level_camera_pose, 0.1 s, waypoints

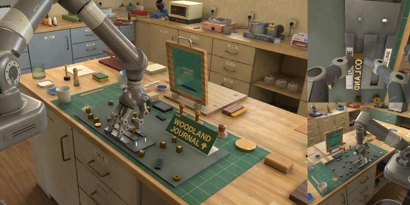R -75 632 1127, -4 100 -4, -75 -5 -66, 15, tips 0 -21 175, 30 96 176, 0 18 177, -30 96 176. Base. Camera 693, 1 42 91, 100 -2 0
R481658532496600496425495434015t500500500i500500500m500500500r500500500 B500500500

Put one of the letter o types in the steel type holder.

R481659532496600496425495434001t500513495m500481492
